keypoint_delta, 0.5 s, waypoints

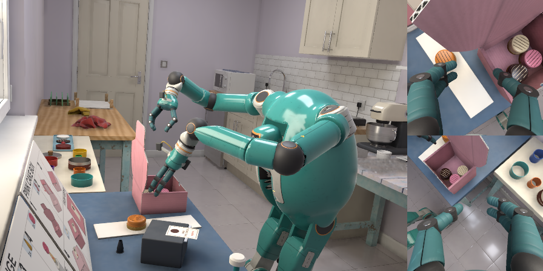R -153 322 1597, -19 84 -52, -94 0 34, 44, tips 0 -31 146, 12 30 147, -12 30 147. L -107 442 1216, -46 88 11, 23 0 97, 66, tips 0 42 146, 12 -41 147, -12 -41 147. Base. Camera 560, 2 21 98, 100 -9 0

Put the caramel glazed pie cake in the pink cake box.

R500500500504500499495500502t500500500i500500500m500500500 L437525424536512503517510499t500500500i500499500m500500500 B500500500
